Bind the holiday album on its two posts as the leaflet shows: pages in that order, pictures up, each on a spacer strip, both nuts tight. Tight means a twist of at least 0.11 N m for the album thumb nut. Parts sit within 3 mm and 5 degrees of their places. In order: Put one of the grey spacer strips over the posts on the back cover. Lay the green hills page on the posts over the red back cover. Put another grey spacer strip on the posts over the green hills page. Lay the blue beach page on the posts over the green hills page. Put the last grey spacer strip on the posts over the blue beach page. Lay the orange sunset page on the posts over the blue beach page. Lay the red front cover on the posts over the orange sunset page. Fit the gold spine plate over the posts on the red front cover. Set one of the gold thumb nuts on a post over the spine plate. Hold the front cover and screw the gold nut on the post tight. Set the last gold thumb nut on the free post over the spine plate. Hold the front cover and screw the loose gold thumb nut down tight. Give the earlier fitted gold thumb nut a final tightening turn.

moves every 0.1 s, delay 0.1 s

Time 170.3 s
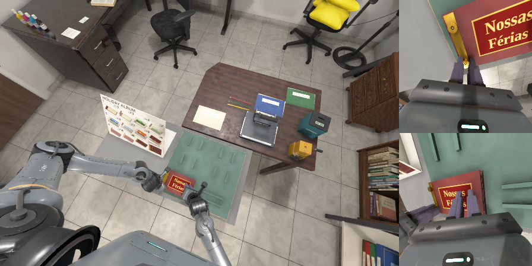C568 R485733258469584545583547469013e541646163 L448734260500600500557500418015e386618274

L502500500500554500500
L502500500500554499500e514492520
L502500500500550499500
L502500500500530500500
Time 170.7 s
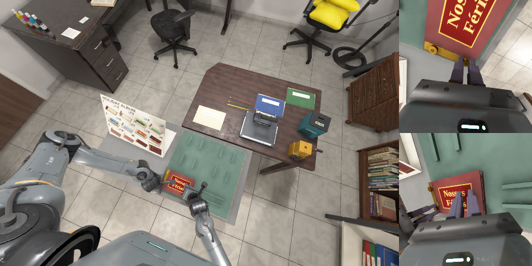C568 R485733258469584545583547469013e541646163 L448735260500600500478500402015e391615282

L502500500500510500500
hold
hold
L502500499500497500512
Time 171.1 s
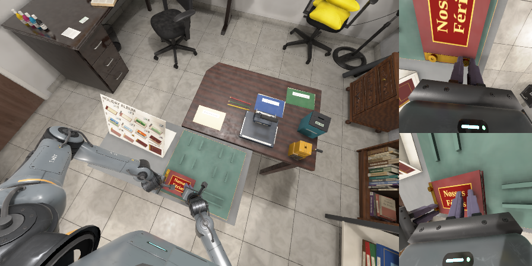C568 R485733258469584545583547469013e541646163 L448735260500600500461500408015e393614285

L502500499500491500500
L502500500500473499500
L502500500500455499500
L499500499499448500500
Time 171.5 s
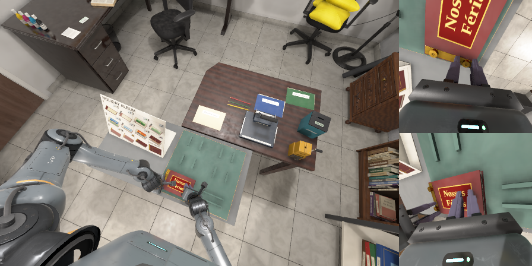C568 R485733258469584545583547469013e540646163 L448735260500600500489500401027e391615283

L499500499500447500500
L499500500500447500500e491504487
L499500500500447500500
L500500501500447500500
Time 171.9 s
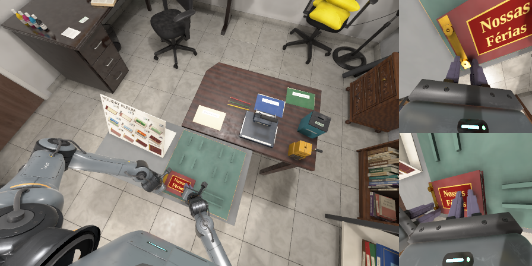C568 R485733258469584545583547469013e540646163 L448734260500600500565500424027e387618276

L499500499500447500500
L499500500500447500500
L500500500500447500500
L501500500500447500500
